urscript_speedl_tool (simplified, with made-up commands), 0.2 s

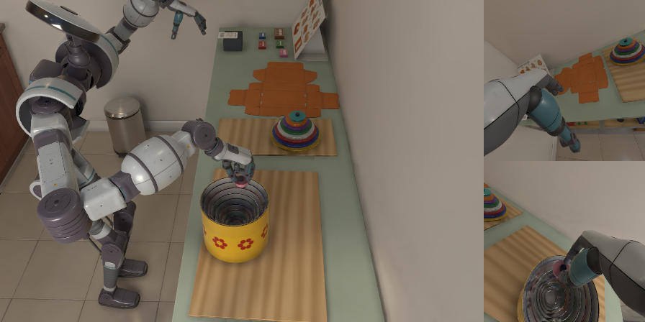R -36 1103 1173, 0 100 6, 100 -1 4, 8, tips 21 46 153, 22 92 155, 9 56 78. L -270 1003 2047, 0 100 0, -95 0 -33, 119, tips 21 14 152, 30 -130 154, 6 -130 154. Base. Camera 1373, -1 66 75, 100 2 0

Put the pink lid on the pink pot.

right: speedl(in_tool([-0.111, -0.056, 0.019, -0.04, 0.05, 0.05]), a=5)
right: rq_move(255)
right: set_thumb([0.000, 0.000, 0.000])
right: set_index([0.000, 0.000, 0.000])
right: set_middle([0.000, 0.000, 0.000])
left: speedl(in_tool([0.000, 0.000, 0.000, 0.00, 0.00, 0.00]), a=5)
left: rq_move(0)
left: set_thumb([0.000, 0.000, 0.000])
left: set_index([0.000, 0.000, 0.000])
left: set_middle([0.000, 0.000, 0.000])
set_base([0.000, 0.000, 0.00])
